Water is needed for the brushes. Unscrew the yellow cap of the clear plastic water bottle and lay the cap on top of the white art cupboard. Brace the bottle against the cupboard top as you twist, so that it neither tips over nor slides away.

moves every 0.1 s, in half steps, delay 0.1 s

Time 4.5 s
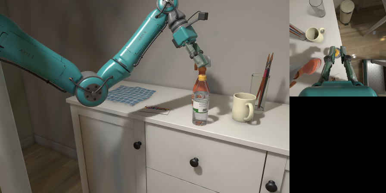C520 R547538440547579460436500423014

hold
R498496499
R498494499
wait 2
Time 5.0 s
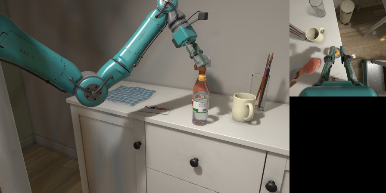C520 R547537440547579460436500423014

R498498499
R500502500500504500500
R501506502499510498500
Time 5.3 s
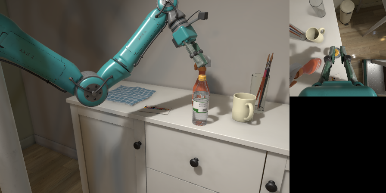C520 R548538440547579460435500424014

R502512506497518497500
R503514510495524495500
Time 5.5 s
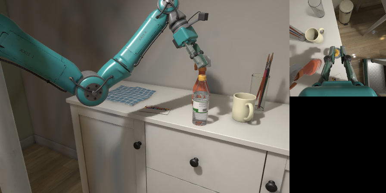C520 R548539441546578457432500427014

R503516510495526495500
R502514508496526495500
